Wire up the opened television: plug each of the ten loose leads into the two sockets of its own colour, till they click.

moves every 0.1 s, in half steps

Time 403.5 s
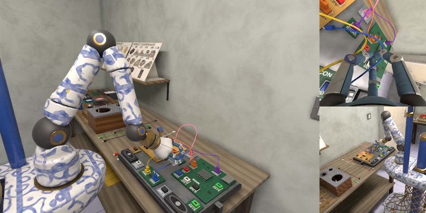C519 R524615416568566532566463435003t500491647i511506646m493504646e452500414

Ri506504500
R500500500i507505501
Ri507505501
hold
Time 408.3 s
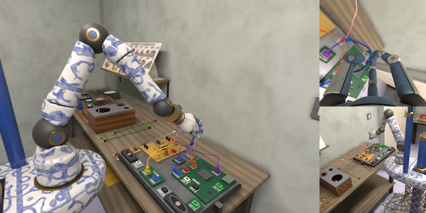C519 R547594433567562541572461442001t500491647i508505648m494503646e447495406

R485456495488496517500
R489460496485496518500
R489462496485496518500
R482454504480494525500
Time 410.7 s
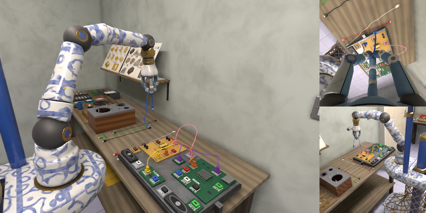C519 R489562487508599507595495468001t500491647i508504647m494503646e427497425

R444532554
R446538550
R447544547e476514525
R453550542
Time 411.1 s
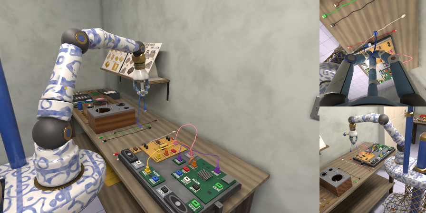C519 R477570498508600506595495468001t500491647i508504647m494503646e422500430

R456556539
R463566531
R472574524
R486578516
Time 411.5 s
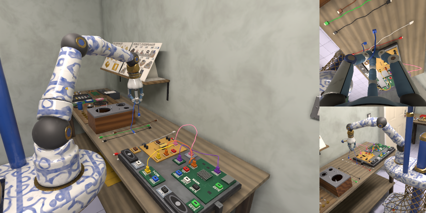C519 R468585505508600506595495468001t500491647i508504647m494503646e419504436

R497580509
R506580506
R514580509
R522576516
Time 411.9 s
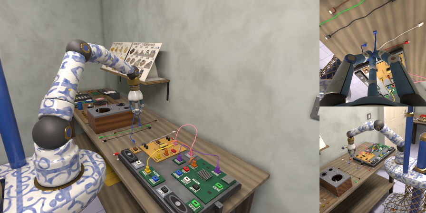C519 R469603508508600506595495468001t500491647i508504647m494503646e420510443

R534570523
R541566528
R546562532
R544562531
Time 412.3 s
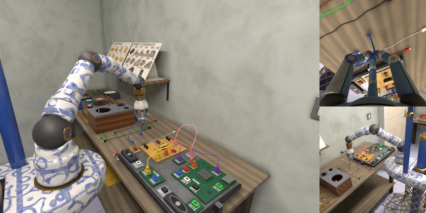C519 R476616513507600506595495468001t500491647i508504647m494503646e427521452

R543562528
R539562523
R534558517
R528552512
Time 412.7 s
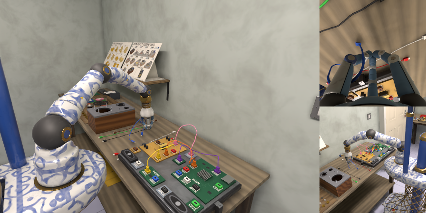C519 R486632519507600506595495468001t500491647i508504647m494503646e435534458

R520544509
R516534508
R513524505
R508514503
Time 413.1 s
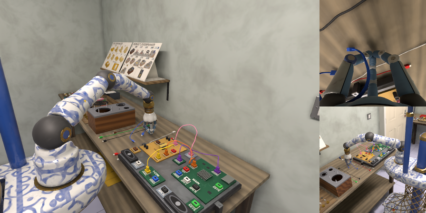C519 R490640521508600506595495468001t500491647i508504647m494503646e439541460

hold
hold
hold
hold
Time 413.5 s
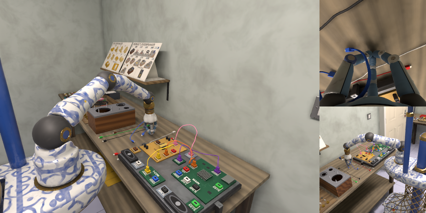C519 R490640521508599507595495468001t500491647i508504647m494503646e439542460

R500500500
hold
hold
hold
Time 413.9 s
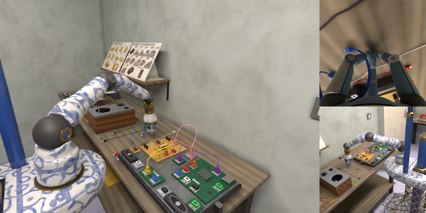C519 R490640521508599507595495468001t500491647i508504647m494503646e439542460

hold
hold
Rt500494499i505503500m495503500
hold
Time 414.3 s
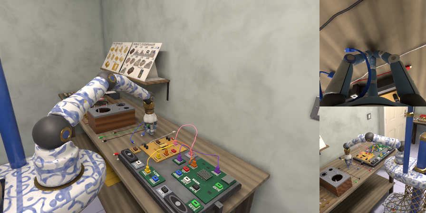C519 R490640521508599507595495468005t500488646i510505647m492504645e439542460

Rt500490502
Rt500487503i504503500m495503500
Rt500487503i504503500m495503500
Rt500488501i505503499
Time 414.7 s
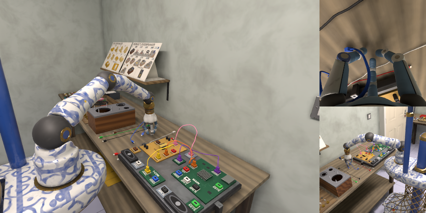C519 R490640521508599507595495468023t500474649i515509647m486508645e439542460

Rt500488501i505503499m495503500
Rt500488501i505503499m494503500
Rt500487501i506503500m494504501
Rt500488500i506504501m493504501
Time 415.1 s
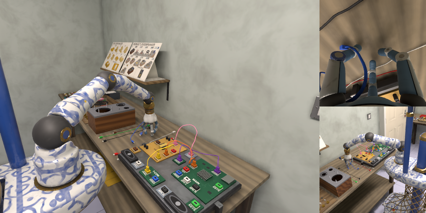C519 R490640521508599507595495468042t500459650i521512646m480511646e439542460

Rt500489499i507504501m493504501
Rt500489498i507504500m493504500
Rt500489498i507504500m493504500
Rt500488498i507504500
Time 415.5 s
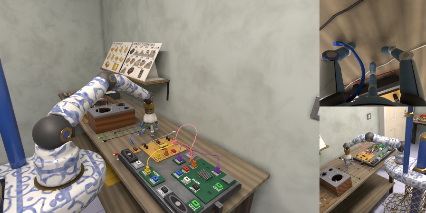C519 R490640521508599507595495468064t500445648i529517646m472516646e439542460

Rt500489498
R498494499t500493498
R492480497t500497499
R488466493499496502500e482476496
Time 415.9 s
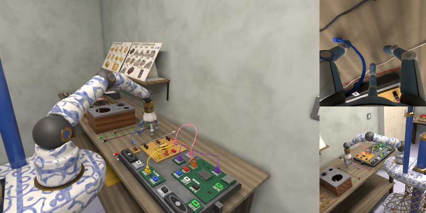C519 R489638521508599507595495469074t500437647i532519647m470517646e439540459

R484460492497490501500e483472494
R481458493497486503500
R484460492495484502500
R483458494495482502500
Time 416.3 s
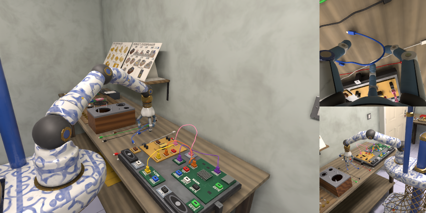C519 R486630519506600505597496478074t500437647i532519647m470517646e436534458

R483458494494482504500
R483460494494482504500
R485460495497482503500
R483458494497482503500
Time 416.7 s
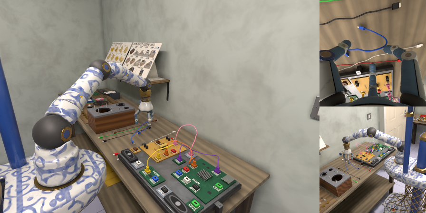C519 R482621518503600503600498492074t500437647i532519647m470517646e435529455

R483458494494484504500
R485462495497486503500
R486466497499490502500
R489474496497496501500
